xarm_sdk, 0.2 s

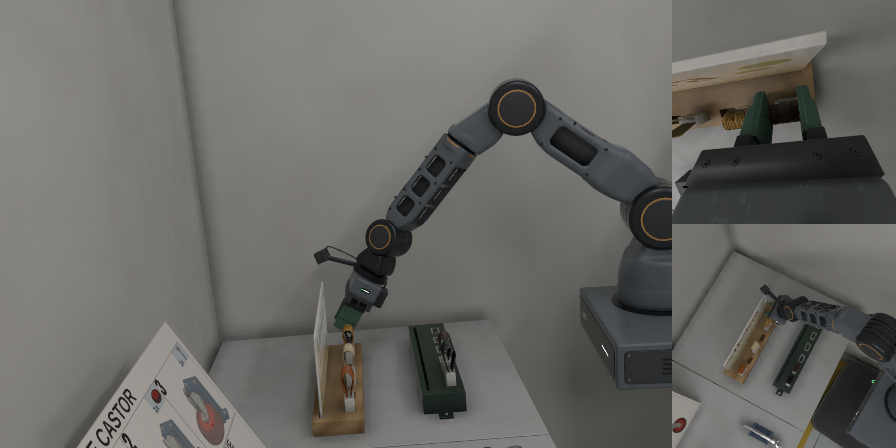R 642 -32 91, 53 4 -85, 9 -100 1, 30. Camera 451 1373 602, 13 -97 -22, -99 -11 -10
arm.set_servo_cartesian([641.6, -31.5, 90.6, 179.6, -32.0, 5.3])
arm.set_gripper_position(273)

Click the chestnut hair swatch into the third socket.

arm.set_servo_cartesian([641.6, -31.5, 91.6, 179.6, -32.0, 5.3])
arm.set_gripper_position(0)
